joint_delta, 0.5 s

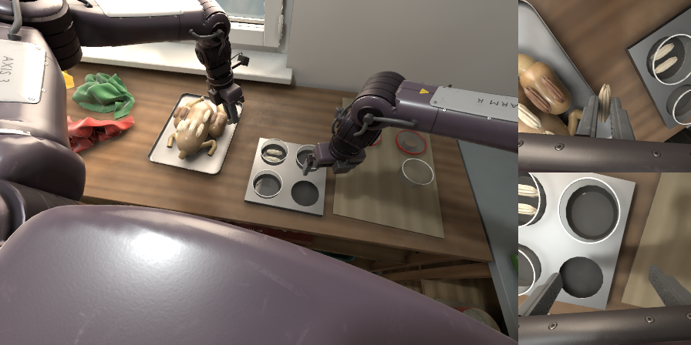R joints 94 24 -110 100 -67 -3 141, 464 -55 107, 8 6 -100, 42 -91 -2, 110. L joints 97 43 -116 77 -69 21 96, 540 264 122, -9 -17 -98, -47 -86 19, 14. Torso joints 750. Base. Camera 117 23 662, 44 16 -89, 34 -94 0

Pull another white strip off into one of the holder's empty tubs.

R509637469401498556451500 L488297484466517521400495 B500500500
